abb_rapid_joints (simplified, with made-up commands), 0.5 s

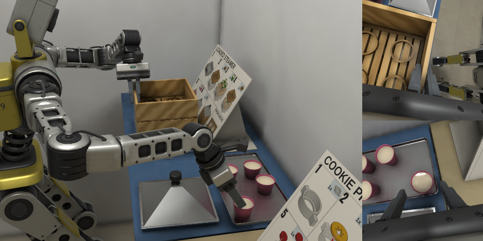R joints 86 88 -91 94 -101 56 21, 474 -526 83, 50 -10 -86, -19 -98 0, 71. L joints 74 18 -59 109 -89 91 -15, 349 -51 177, -11 -48 -87, -98 22 0, 9. Torso joints 388. Base. Camera 41 -1217 703, 34 83 -45, 93 -38 0
T_ROB_R: MoveAbsJ [85.9,87.6,-91.1,94.2,-101.4,55.9,21.2], v10, fine, tool0;
T_ROB_R: g_MoveTo 70.9;
T_ROB_L: MoveAbsJ [73.6,17.9,-58.5,109.3,-89.0,91.2,-15.3], v10, fine, tool0;
T_ROB_L: g_MoveTo 8.7;
Set_torso [387.5];
Set_base [0.0,0.0,0.0];

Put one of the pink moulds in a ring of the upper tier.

T_ROB_R: MoveAbsJ [85.1,86.3,-91.5,92.6,-101.3,54.6,21.0], v20, fine, tool0;
T_ROB_L: MoveAbsJ [74.7,17.4,-57.9,108.4,-87.9,91.9,-15.0], v10, fine, tool0;
T_ROB_L: g_MoveTo 33.8;
Set_base [-0.1,0.0,0.0];
